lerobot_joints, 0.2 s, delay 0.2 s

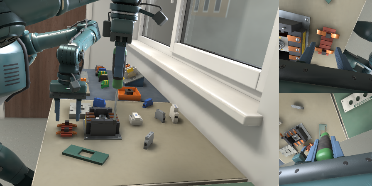R joints 134 46 -105 88 120 -108 -129, 437 -261 271, 0 1 -100, -14 -99 -1, 29. L joints 109 3 -97 108 106 -79 17, 301 -66 55, 1 0 -100, -100 -8 -1, 52. Torso joints 244. Base. Camera 377 -850 402, 19 94 -29, 98 -16 12
{"right_j1.pos": 134.4, "right_j2.pos": 46.2, "right_j3.pos": -105.3, "right_j4.pos": 87.9, "right_j5.pos": 120.1, "right_j6.pos": -108.1, "right_j7.pos": -129.3, "right_grip.pos": 26, "left_j1.pos": 108.5, "left_j2.pos": 3.1, "left_j3.pos": -96.9, "left_j4.pos": 108.4, "left_j5.pos": 105.5, "left_j6.pos": -79.1, "left_j7.pos": 17.4, "left_grip.pos": 48, "t1.pos": 244.3, "forward.pos": 0.0, "left.pos": 0.0, "turn_left.pos": 0.0}

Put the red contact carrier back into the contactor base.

{"right_j1.pos": 134.4, "right_j2.pos": 46.2, "right_j3.pos": -105.3, "right_j4.pos": 87.8, "right_j5.pos": 120.1, "right_j6.pos": -108.1, "right_j7.pos": -129.4, "right_grip.pos": 0, "left_j1.pos": 107.8, "left_j2.pos": 3.0, "left_j3.pos": -97.7, "left_j4.pos": 108.7, "left_j5.pos": 104.5, "left_j6.pos": -78.5, "left_j7.pos": 17.5, "left_grip.pos": 41, "t1.pos": 244.2, "forward.pos": 0.0, "left.pos": 0.0, "turn_left.pos": 0.0}
